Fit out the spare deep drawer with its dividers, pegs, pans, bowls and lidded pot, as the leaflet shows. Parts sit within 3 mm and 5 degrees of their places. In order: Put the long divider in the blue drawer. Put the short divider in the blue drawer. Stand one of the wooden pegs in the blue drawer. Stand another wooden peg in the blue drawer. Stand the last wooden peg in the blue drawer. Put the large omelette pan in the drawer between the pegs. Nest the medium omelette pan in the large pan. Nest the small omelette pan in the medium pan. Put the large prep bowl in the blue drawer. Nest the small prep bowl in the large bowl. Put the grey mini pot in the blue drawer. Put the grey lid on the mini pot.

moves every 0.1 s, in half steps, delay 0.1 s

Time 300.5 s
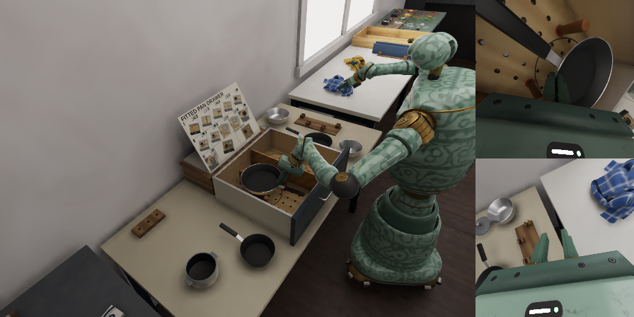C539 R639707660454568557578500562025e737672633 L529737492450586492415454526003e578681428

L499528494495498507500
L501538496
L502542500
L502542498
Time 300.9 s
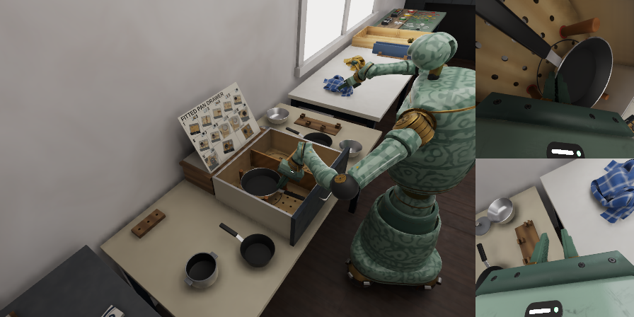C539 R639707660455568557578500562025e737672633 L528744491449585489416453526003e578684429

L502534500e501508506
L502522498
L500510500
L502506500
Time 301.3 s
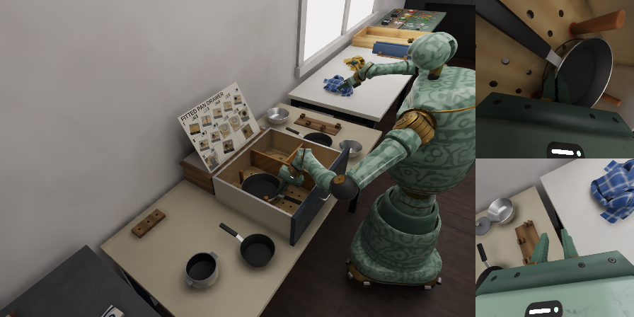C539 R639707660454568557578500562025e737672633 L528752491449585489416453526003e579686431

L502502500
hold
hold
L500498500500500500510
hold
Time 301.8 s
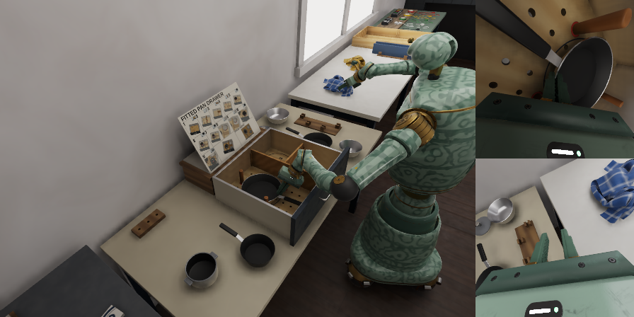C539 R639707660454568557578500562025e737672633 L529753491449585489416453526003e579687431

hold
hold
L502496498
L511480498
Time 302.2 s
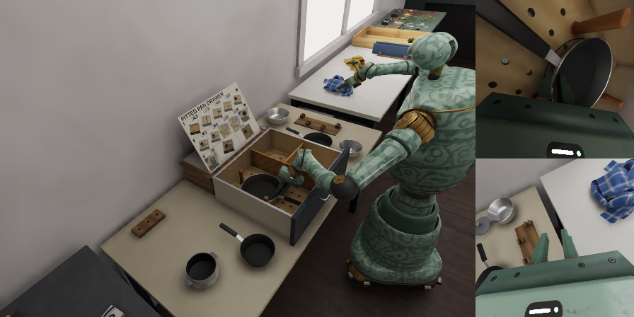C539 R640707660454568557578500562025e737672633 L529752491449585489416453526013e579687431

L521460498
L523442498498502500500
L518428499498506500500
L510416502500518500500
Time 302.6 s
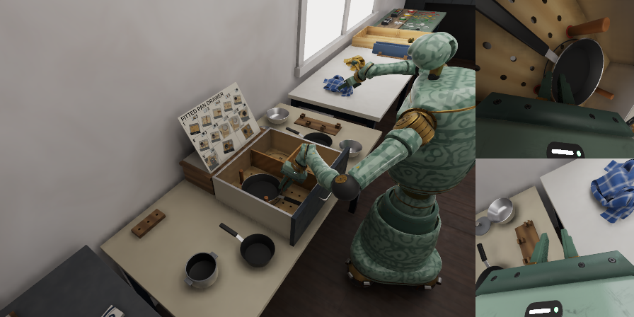C539 R640707660454568557578500562025e737672633 L533741491448585490417453528013e578682427

L505412505500528500500
L502416511498536500500
L505426515498538498513
L508438522498538498500
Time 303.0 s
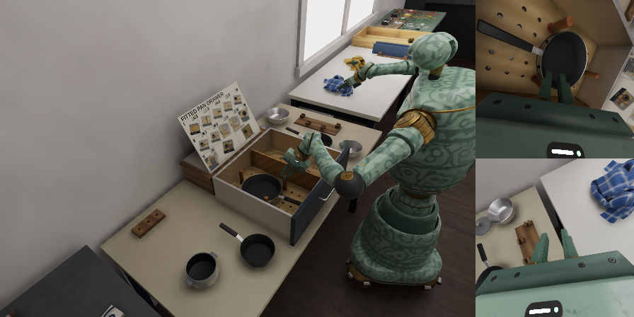C539 R640707660454568557578500562025e737672633 L534723493448585502426453548020e579673421

L511448527498538500500
L516460532498538500500
L520468536498536500500
L523480541498538500500
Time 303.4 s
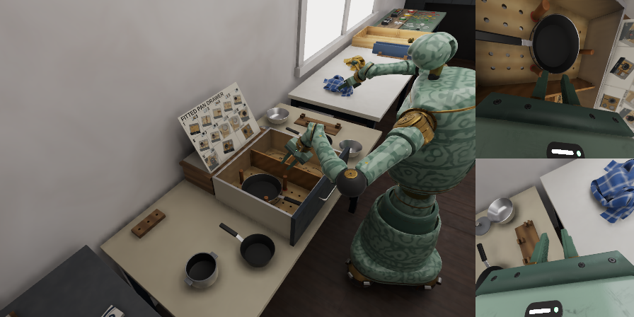C539 R640707660454568557578500562025e737672633 L537715499450585514440454565026e579670420

L526488546500538498500
L527492550500538498500
L529496550498538500500
L529500550498538500500
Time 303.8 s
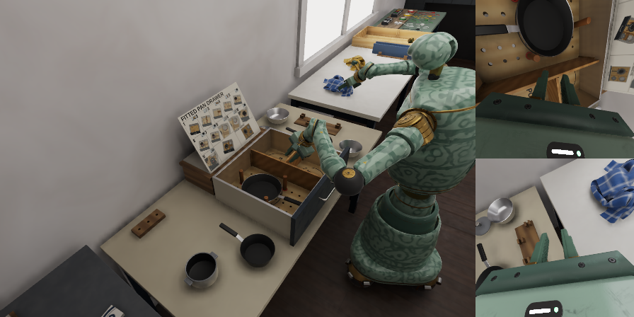C539 R640707660454568557578500562025e737672633 L543712510457586527463455582026e577672424

L528500548498538500500
L526500544500538500500
L527498542500536500500
L525498539498536500500
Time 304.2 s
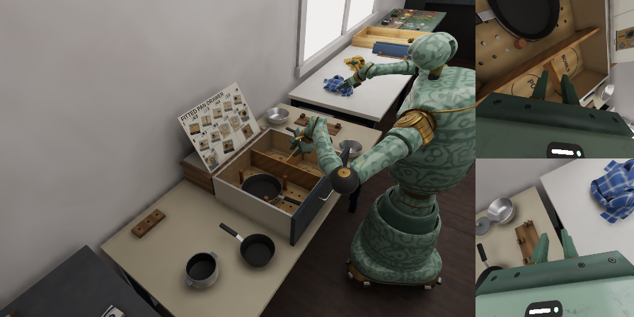C539 R640707660454568557578500562025e737672633 L549712520466586537487456589026e575675428

L523500539498538500500
L524500537498538500500
L524498535500538498500
L523498531500538500500
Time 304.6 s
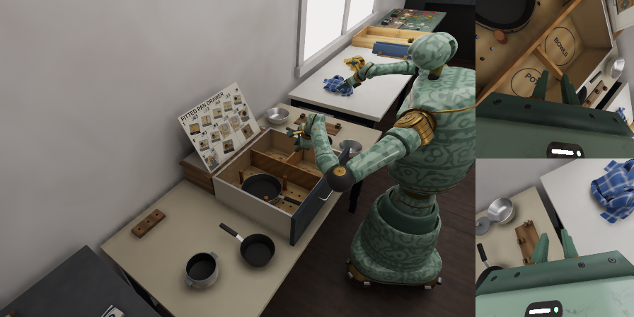C539 R640707660454568557578500562025e737672633 L553712527476587543509458590026e574676432

L523500531498538500500
L523500531498538500500
L522500533498538500500
L521498530500536500500
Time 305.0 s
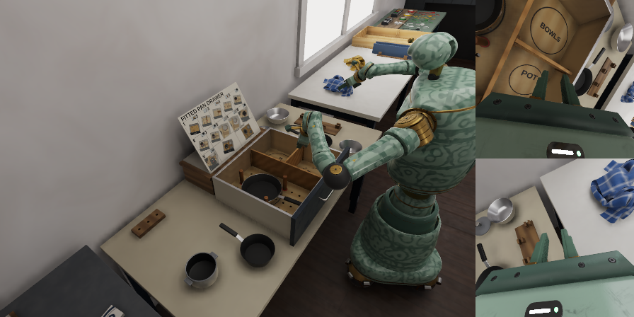C539 R640707660454568557578500562025e737672633 L559713535491588547537459583026e572679438

L523498531500536500500
L523500531498538500500
L521500528498538502500
L521498528500538502500
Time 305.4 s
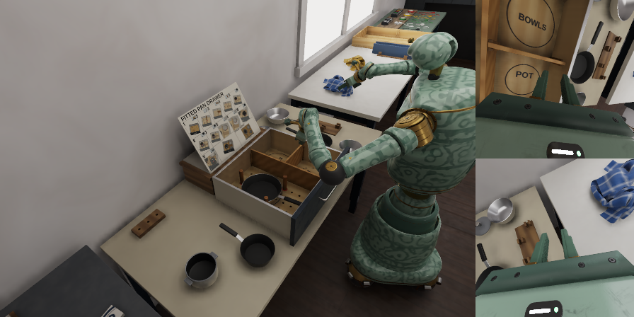C539 R640707660455568557578500562025e737672633 L563713541504588547559460570026e570680445

L523498529500538500500
L523500529498536500500
L521500528498536500500
L521500528498538500500
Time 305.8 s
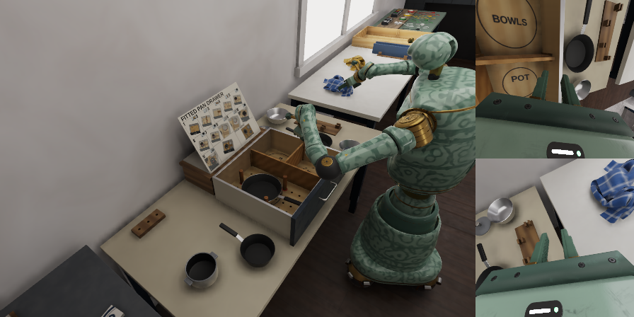C539 R640707660455568557578500562025e737672633 L568713547517589543576461551026e569681454

L521498528498538500500
L523498527500536502500
L521498526500534502500
L517498519500528500500
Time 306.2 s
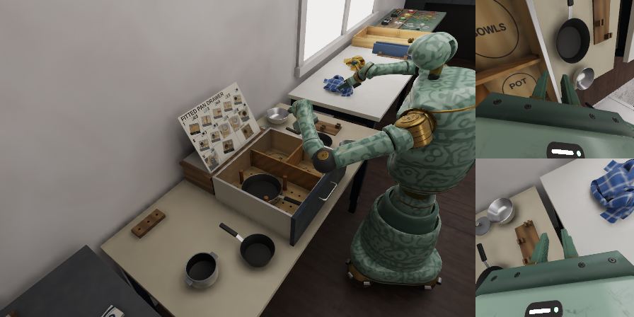C539 R640707660454568557578500562025e737672633 L573713553527589536588462529026e569681464

L510500514500520500500
L505500505500510500500
hold
hold
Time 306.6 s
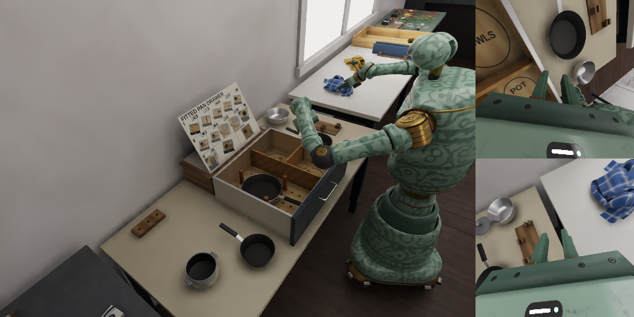C539 R640707660454568557578500562025e737672633 L574713555531589533590461521026e569681467

L500498500
B500501499
B502505492
B507512479
B512521464
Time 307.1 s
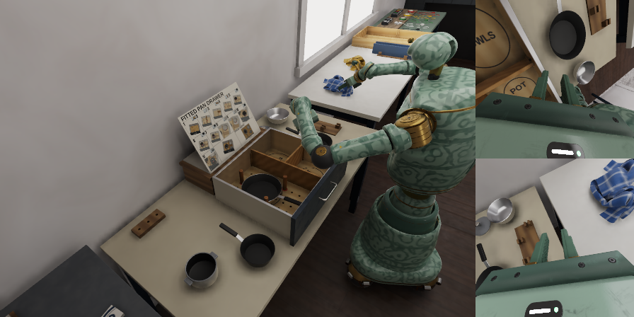C539 R641707660455568558579500561025e738672631 L574712557531589533590461519026e566681470

B517529450
B520535439
B523539432
B525541428
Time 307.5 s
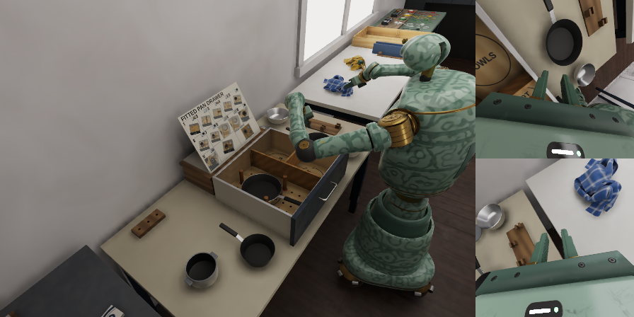C539 R653707661465568564588500548025e745672616 L570713569536589528592461505026e547681486

B525542428
B524540431
B521536437
B518530447
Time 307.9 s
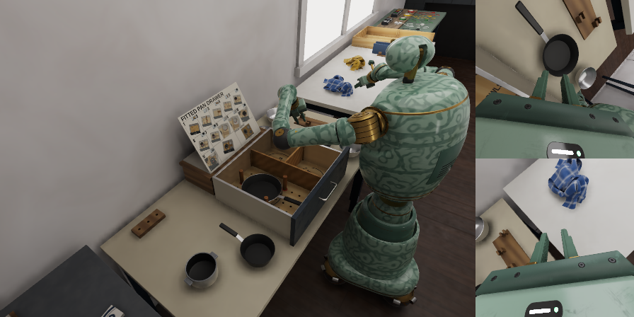C539 R668707659479568570596500529025e749672596 L568713587541589520591461486026e529681510

B513523460
B508515474
B503506489
hold
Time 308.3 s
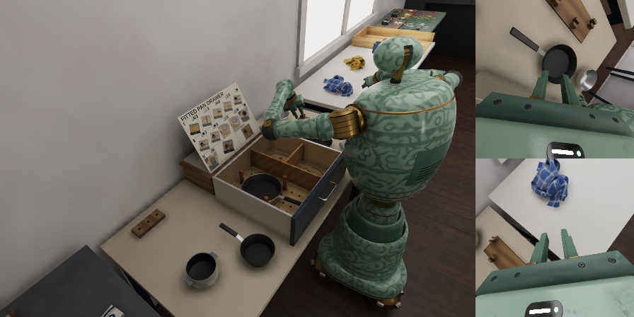C539 R676707657487568572598500518025e750672588 L569713596543589515589461476026e523681521

hold
hold
hold
hold
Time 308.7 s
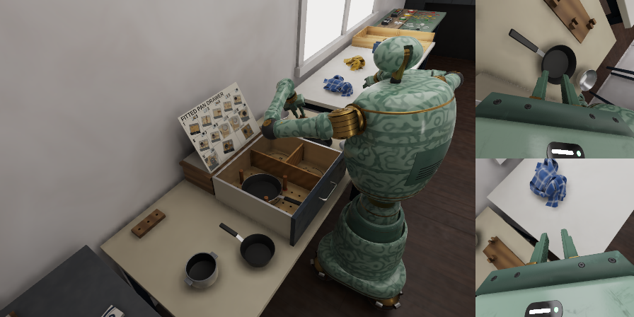C539 R676707657487568572598500518025e750672588 L569713596543589515589461476026e523681521

hold
L500516498
L498536498500500498500
L498556498
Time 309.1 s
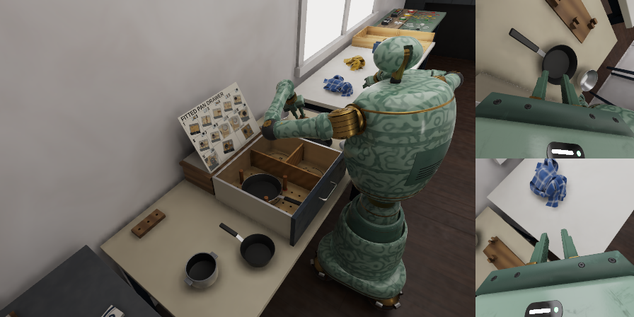C539 R676707657487568572598500518025e750672588 L569715595543589515589461476026e524682520

L498572498501500496500
L498578498499500496500
L498576498499500496500
L498558498
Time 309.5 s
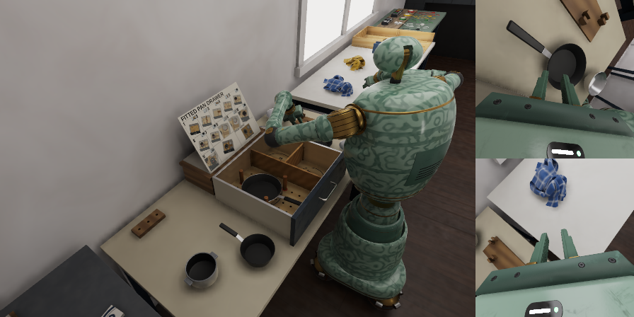C539 R676707657487568572598500518025e750672588 L569732595546588514588458476026e527692517

L500538498
L500518500
hold
hold
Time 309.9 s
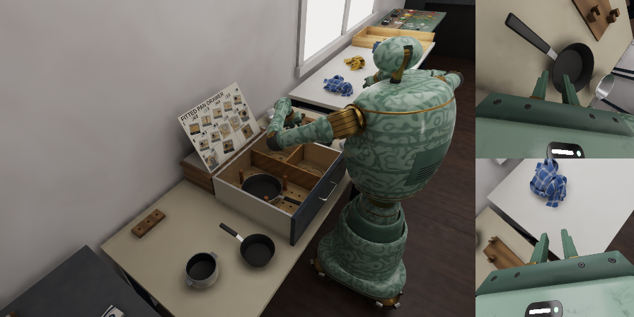C539 R676707657487568572598500518025e750672588 L569738595546587515587458476026e528695517

hold
L500498498500500498500
L500500498
L506512499
L512526500
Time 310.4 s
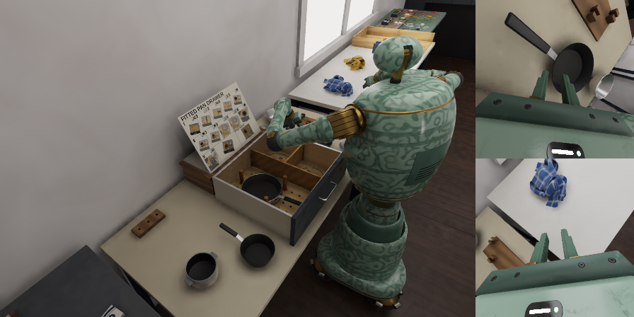C539 R676707657487568572598500518025e750672588 L569739595547587515587457476026e529695516

L518536499500498500500
L521540498
L521542498
L520542500
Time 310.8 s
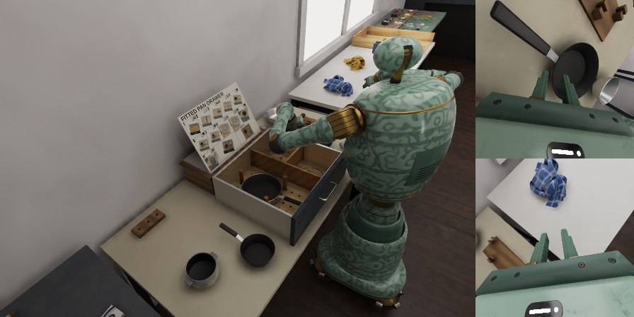C539 R676707657487568572598500518025e750672588 L573747595547587515587457477026e532700516

L518538501502498500500
L514530499
L508514500
L504504499
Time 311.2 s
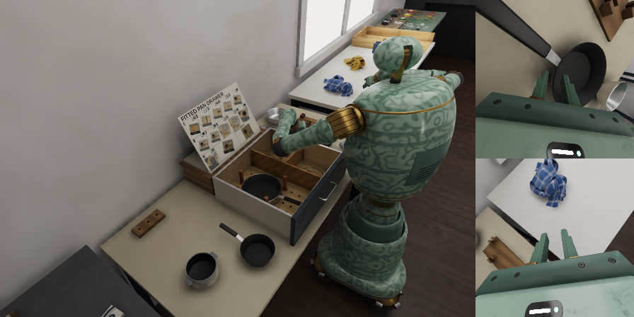C539 R676707657487568572598500518025e750672588 L576754595547587516587457478026e535703516

hold
hold
L500498500500500500474
hold
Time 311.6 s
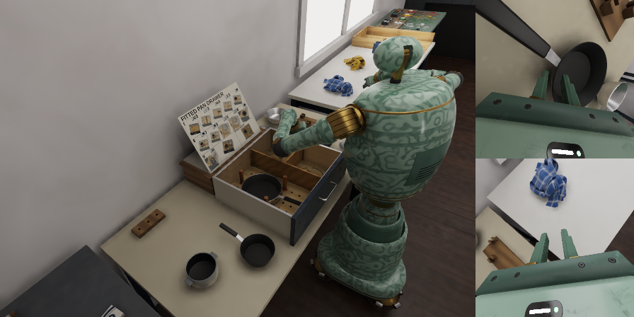C539 R676707657487568572598500518025e750672588 L576754595547587516588457478024e535703516

hold
hold
L500494498500500500500
L500476498
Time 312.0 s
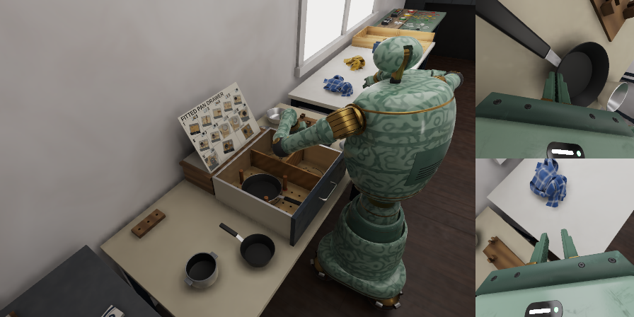C539 R676707657487568572598500518025e750672588 L576754595546587516588458478003e535703516

L500450500
L500422500
L500400500
L500388500
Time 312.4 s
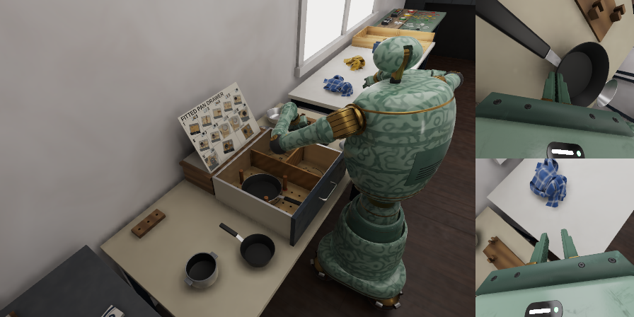C539 R676707657487568572598500518025e750672588 L576739595546587516588458478003e530697517

L500388500
L500388500
L502392498
L502414498
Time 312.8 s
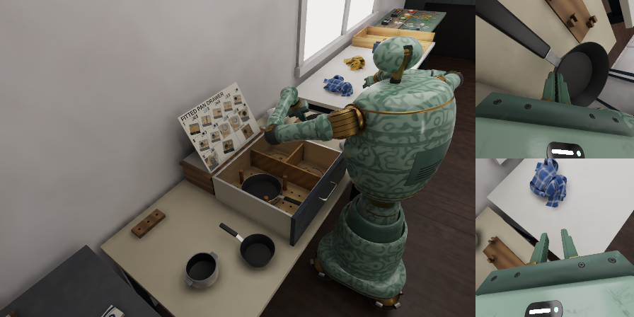C539 R676707657487568572598500518025e750672588 L576716595546587516588458478003e525685521

L500440500
L500468500
hold
hold
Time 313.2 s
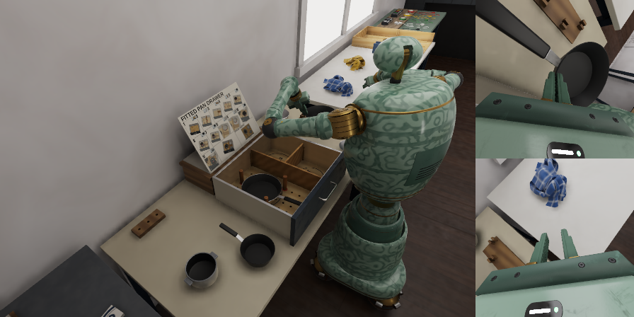C539 R676707657487568572598500518025e750672588 L576709595546587516588458478003e524681522

B500500501
B501496509
L500496498 B503491525
B505485542
B507480555
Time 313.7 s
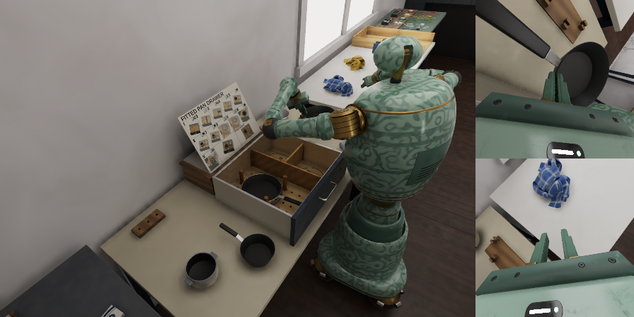C539 R670707660483568571597500523025e746672597 L573709593545588518589458482003e525681516

L500498500501500496500 B508476564
B508475567
B508477563
B507480555
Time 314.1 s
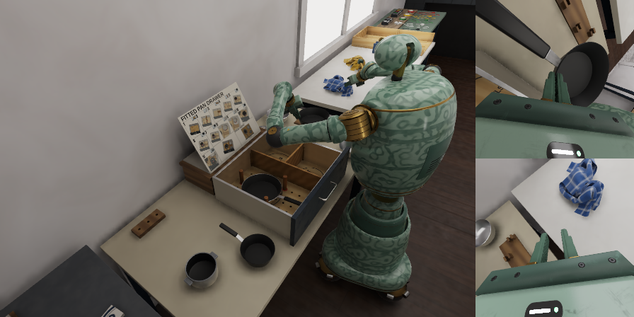C539 R645707668470568566591500541025e731672621 L562709585542587526590457499003e530681500

L500496498 B505485542
B503491526
B501496512
B500494514
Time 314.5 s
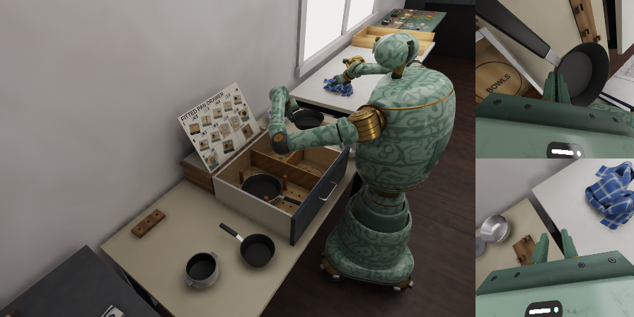C539 R630707671463569563586500550025e722672631 L557709579539587531590457509003e533681492

B500488529
B500481547
B499476559
B499473565
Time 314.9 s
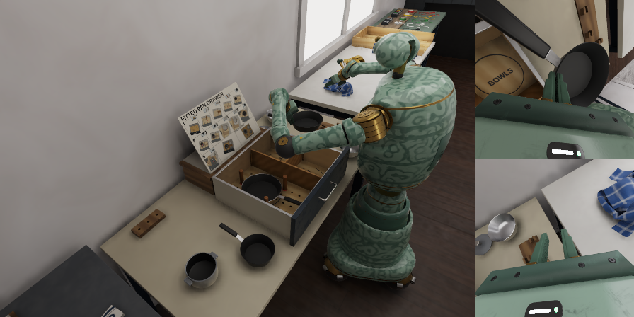C539 R617707671457568559581500559025e711672643 L554709572535587534589457518003e540681481

B500472565
B500474560
B500479550
B500486535
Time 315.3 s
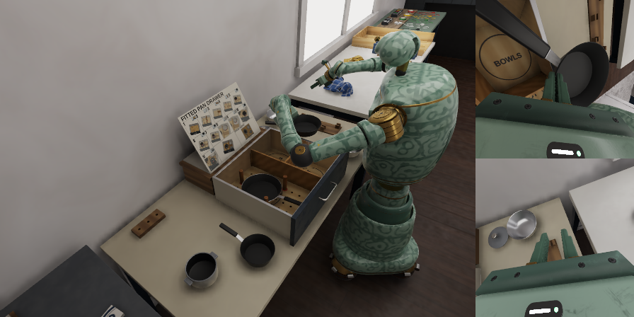C539 R595707668447569550569500573025e693672657 L551709559528587540584457534003e554681468

B500494517
hold
hold
hold
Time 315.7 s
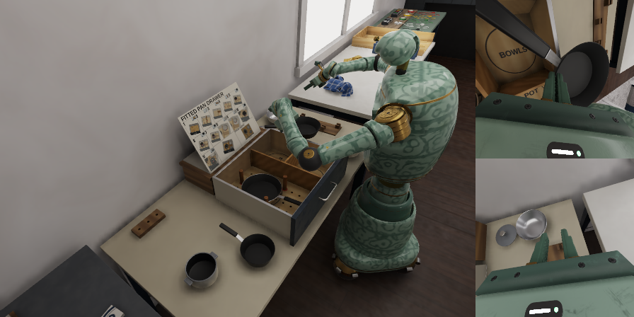C539 R589707667445568547565500576025e690672659 L550709555526587542582457537003e556681466

hold
L497496493500492498500
L495496485500482498500
L492498476500474500500
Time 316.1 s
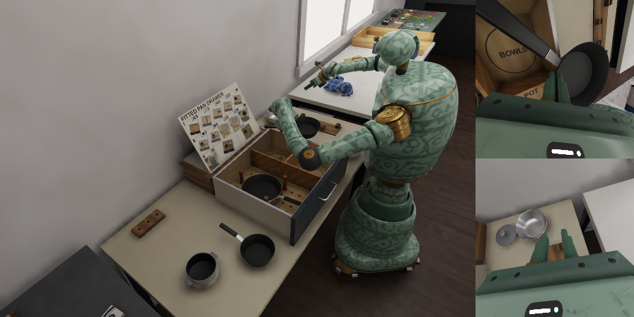C539 R589707667445568547565500576025e690672659 L550709555525587542580457541003e556681464

L489498471500468500500
L487496469500466498500
L487496469500464498500
L487496469500464498500
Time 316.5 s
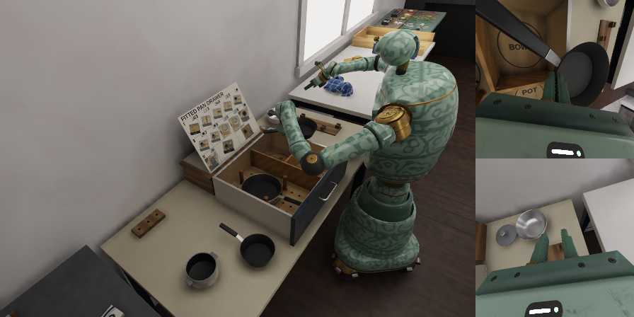C539 R589707667444568547565500576025e690672659 L548709550515587546570458557003e557681457

L488496467500464498500
L488496467500466498500
L488496467500464498500
L488498467498464500500
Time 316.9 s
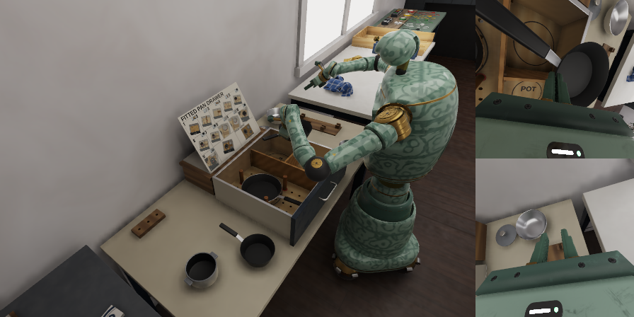C539 R589707667445568547565500576025e690672659 L544709542501588548549458576003e560679447

L488498467498464500500
L488496467500464500500
L488496467500464498500
L488496467500466498500
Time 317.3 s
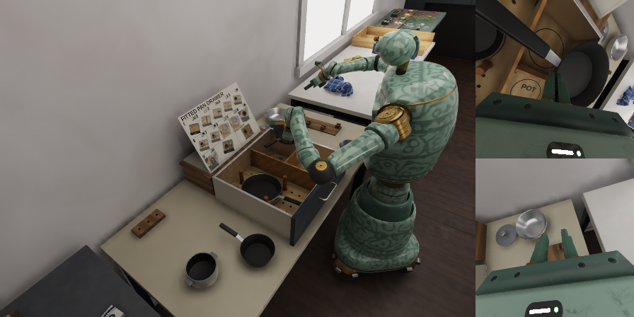C539 R589707667445568547565500576025e690672659 L541709535488588545526459587003e562677441

L486496465500464500500
L488498465500464500500
L488498465500464500500
L488496465500464500500
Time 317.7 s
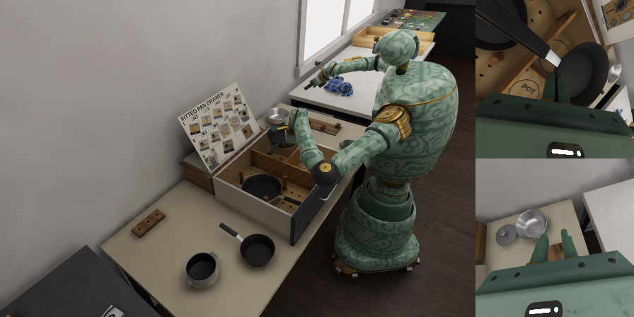C539 R589707667445568547565500576025e690672659 L538709528476589539501460591003e564675436

L488496465500464500500
L489496463500464500500
L489498463500464500500
L489498463500464500500
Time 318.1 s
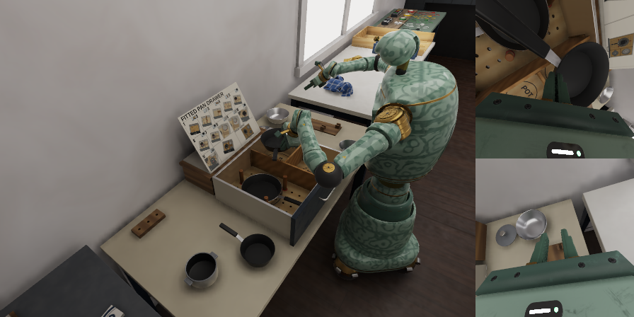C539 R589707667445568547565500576025e690672659 L535709520467589531476461589003e565673433

L489496463500464500500
L491496464500464500500
L491498462500464500500
L489500461500464500500
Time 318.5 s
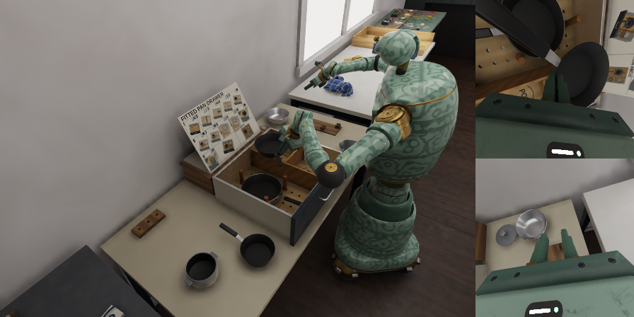C539 R589707667445568547565500576025e690672659 L532709512460590519452462579003e566671431

L489506461500464500500
L491514464500464500500
L493524464500464500500
L493534464500464500500
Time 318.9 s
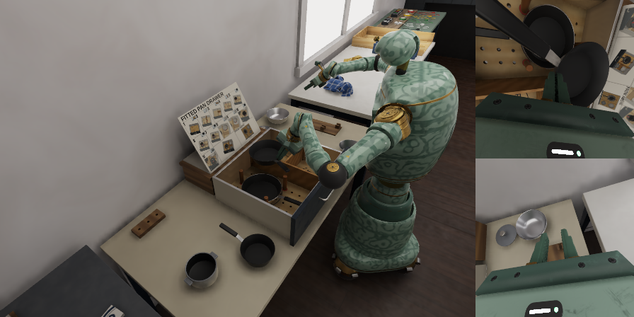C539 R589707667445568547565500576025e690672659 L530712504457590507432463563003e567670429

L492542466500464500500
L492552468500464500500
L493564470500466500500
L497574473500470500500
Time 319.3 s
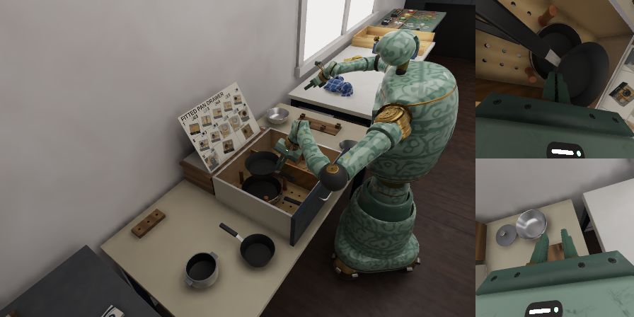C539 R589707667445568547565500576025e690672659 L528721498458591496418464545003e567673429

L498576477498474500500
L500564488500484502500
L501546496500494502500
L502524500
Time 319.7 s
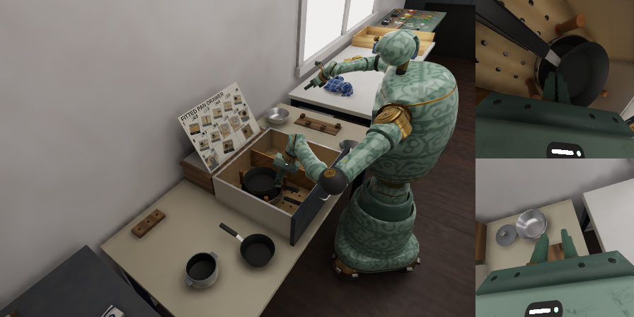C539 R589707667445568547565500576025e690672659 L527739493460591488411464528003e569680431

hold
hold
hold
hold
L500496498499500504500
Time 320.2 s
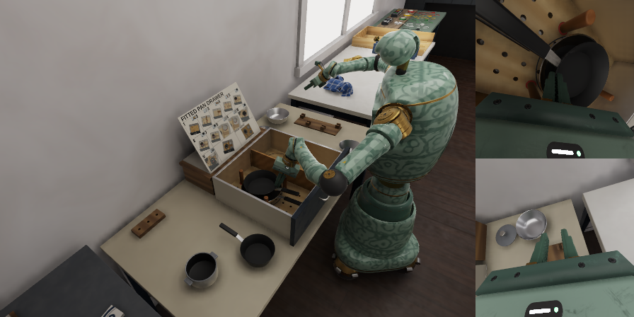C539 R589707667445568547565500576025e690672659 L527741493460591488411465528003e569680431

hold
hold
hold
L502504498499498506500
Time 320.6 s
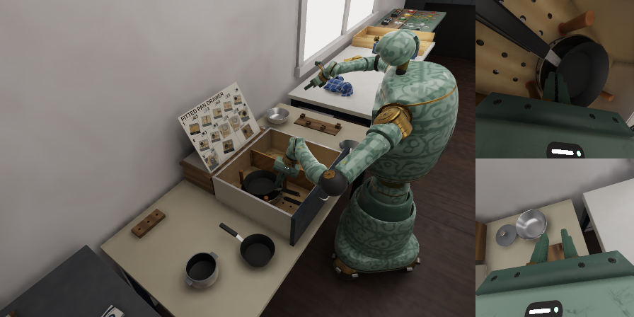C539 R589707667445568547565500576025e690672659 L527741493459590487411464528003e569680431

L502512498498498510500
L502518500
L502520500501500504500
L502520498
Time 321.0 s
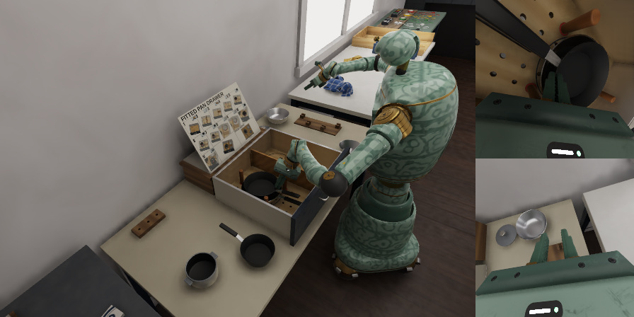C539 R589707667445568547565500576025e690672659 L527745493456589486412461528003e569683432

L502514500
L500508500
L500504500
L502500500
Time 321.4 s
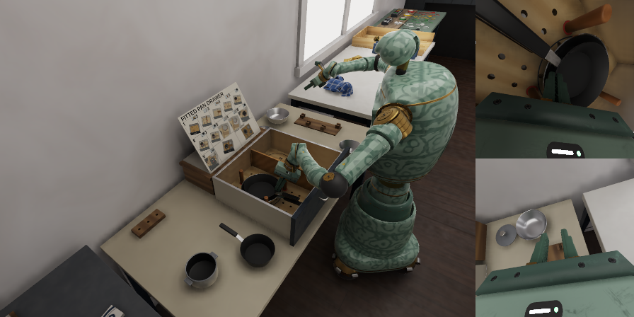C539 R589707667445568547565500576025e690672659 L527748493456589486412460528003e570684432

L502498500
hold
hold
L500498500500500500510
hold
